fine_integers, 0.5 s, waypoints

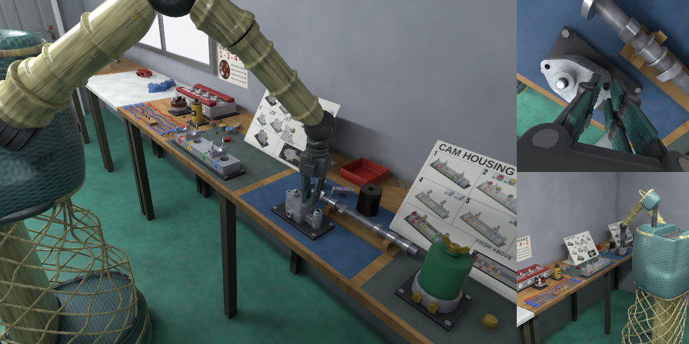R 799 -495 92, 0 0 -100, 56 -83 0, 16. Base. Camera 275 -1153 641, 40 77 -49, 89 -45 2
79888,-49544,9176,-30018,-9174,-86,1598,0,0,0

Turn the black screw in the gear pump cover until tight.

79959,-49511,9136,-30009,-9253,-109,0,0,1,-2
